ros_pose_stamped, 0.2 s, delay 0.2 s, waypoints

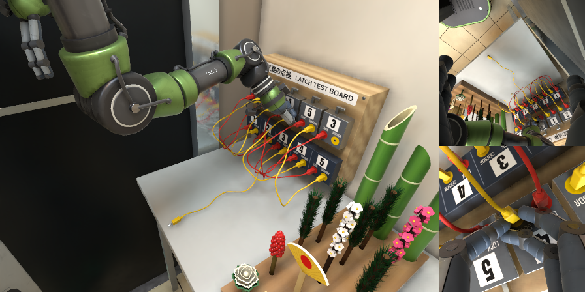R 375 -653 1026, 38 -63 -67, 92 19 34, 0, tips 0 -11 143, 12 16 147, -12 -7 138. L 309 -92 1223, 8 -21 -97, 96 -26 14, 126, tips 0 75 145, 12 -74 147, -12 -74 147. Base. Camera -282 -404 1370, 83 -4 -56, -5 -100 0
right_pose: {position: {x: 0.3751, y: -0.6527, z: 1.0259}, orientation: {x: 0.627, y: 0.666, z: -0.110, w: 0.388}}
right_gripper: {position: 0.0000}
right_thumb: {thumb_x: 0.0000, thumb_y: -0.0107, thumb_z: 0.1433}
right_index: {index_x: 0.0115, index_y: 0.0157, index_z: 0.1469}
right_middle: {middle_x: -0.0115, middle_y: -0.0066, middle_z: 0.1377}
left_pose: {position: {x: 0.3093, y: -0.0918, z: 1.2233}, orientation: {x: 0.794, y: 0.597, z: -0.033, w: 0.110}}
left_gripper: {position: 0.1261}
left_thumb: {thumb_x: 0.0000, thumb_y: 0.0752, thumb_z: 0.1454}
left_index: {index_x: 0.0115, index_y: -0.0741, index_z: 0.1465}
left_middle: {middle_x: -0.0115, middle_y: -0.0741, middle_z: 0.1465}
base: {forward: 0.0000, left: 0.0000, turn_left: 0.000}

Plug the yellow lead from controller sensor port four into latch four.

right_pose: {position: {x: 0.3758, y: -0.6538, z: 1.0268}, orientation: {x: 0.628, y: 0.662, z: -0.111, w: 0.392}}
right_gripper: {position: 0.0234}
right_thumb: {thumb_x: 0.0000, thumb_y: -0.0194, thumb_z: 0.1453}
right_index: {index_x: 0.0115, index_y: 0.0185, index_z: 0.1466}
right_middle: {middle_x: -0.0115, middle_y: 0.0272, middle_z: 0.1482}
left_pose: {position: {x: 0.3093, y: -0.0908, z: 1.2233}, orientation: {x: 0.794, y: 0.597, z: -0.033, w: 0.110}}
base: {forward: -0.0001, left: 0.0001, turn_left: 0.000}
